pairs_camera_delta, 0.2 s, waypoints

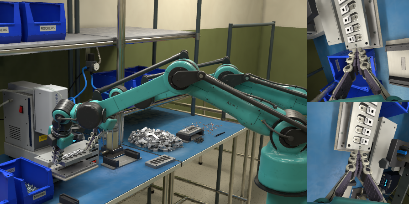R -260 186 1670, -48 84 25, -72 -54 43, 0. L -361 215 1533, -25 72 65, 70 60 -39, 0. Camera 744, 3 -97 -24

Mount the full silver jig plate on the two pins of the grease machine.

R: position x=-3 y=+10 z=-6 rotation rx=-1.3 ry=-0.5 rz=-0.1 | L: position x=+5 y=+7 z=+8 rotation rx=-0.1 ry=+1.3 rz=-0.9 grip=+1
